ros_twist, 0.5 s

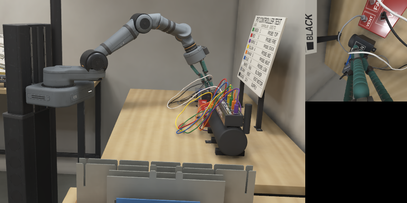R 651 469 982, 47 19 -86, -6 -97 -25, 17. Base. Camera 1033 -1457 1347, -33 92 -23, 94 34 3

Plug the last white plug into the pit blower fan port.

twist: {linear: {x: -0.001, y: 0.000, z: -0.024}, angular: {x: 0.00, y: 0.00, z: 0.00}}
gripper: {position: 0.000}
cmd_vel: {linear: {x: 0.000, y: 0.000}, angular: {z: 0.000}}
